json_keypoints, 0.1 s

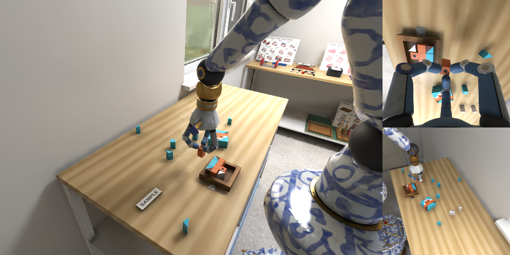R 459 -1 92, 2 1 -100, 92 -40 1, 19, tips 0 -18 133, 15 8 133, -15 8 133. Base. Camera 247 479 489, 40 -75 -52, -87 -50 5
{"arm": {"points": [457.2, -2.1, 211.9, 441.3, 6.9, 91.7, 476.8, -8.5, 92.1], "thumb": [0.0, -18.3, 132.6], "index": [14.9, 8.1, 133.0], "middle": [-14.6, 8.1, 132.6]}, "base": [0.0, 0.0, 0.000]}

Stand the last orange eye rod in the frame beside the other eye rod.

{"arm": {"points": [402.8, -16.6, 209.4, 391.8, -12.2, 89.5, 414.1, -19.5, 89.4], "thumb": [0.0, -17.5, 132.0], "index": [11.7, 6.2, 130.8], "middle": [-11.7, 7.2, 130.8]}}
